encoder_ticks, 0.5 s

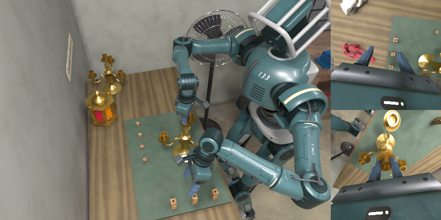R joints 94 8 -83 89 -86 98 -62, 422 36 259, 0 0 -100, 59 81 0, 27. L joints 85 64 -71 106 -104 93 32, 498 334 273, 31 8 -95, -11 -99 -11, 66. Torso joints 447. Base. Camera 652 745 1081, -14 -69 -72, -97 23 -3
3114,2144,1107,3066,1064,3160,1341,27,3011,2773,1243,3253,867,3112,2416,66,447,0,0,2048

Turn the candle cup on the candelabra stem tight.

3122,2146,1093,3067,1075,3145,2063,17,3011,2772,1243,3252,868,3111,2416,66,447,0,0,2048
